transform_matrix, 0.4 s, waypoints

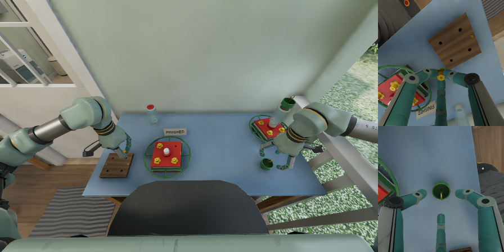R 362 -367 93, 0 0 -100, -63 78 0, 65, tips 0 -40 147, 35 20 147, -35 20 147. L 390 277 106, 0 -1 -100, 6 100 -1, 13, tips 0 14 146, 13 -8 147, -13 -7 147. Base. Camera 103 -1 598, 66 -1 -75, -1 -100 0
right matrix: -0.780 -0.625 -0.002 0.362 -0.625 0.780 0.001 -0.367 0.000 0.002 -1.000 0.093; gripper: 0.065; thumb: 0.000 -0.040 0.147; index: 0.035 0.020 0.147; middle: -0.035 0.020 0.147
left matrix: -0.998 0.058 -0.001 0.390 0.058 0.998 -0.012 0.277 0.001 -0.012 -1.000 0.106; gripper: 0.013; thumb: 0.000 0.014 0.146; index: 0.013 -0.008 0.147; middle: -0.013 -0.007 0.147
base: 0.000 0.000 0.000

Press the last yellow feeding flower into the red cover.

right matrix: -0.780 -0.625 -0.001 0.361 -0.625 0.780 0.003 -0.367 -0.001 0.002 -1.000 0.094; thumb: 0.000 -0.041 0.147; middle: -0.035 0.021 0.147
left matrix: -0.998 0.062 -0.004 0.452 0.062 0.998 -0.026 0.111 0.002 -0.026 -1.000 0.133; gripper: 0.000; thumb: 0.000 0.004 0.142; index: -0.001 0.000 0.139; middle: 0.001 0.001 0.139
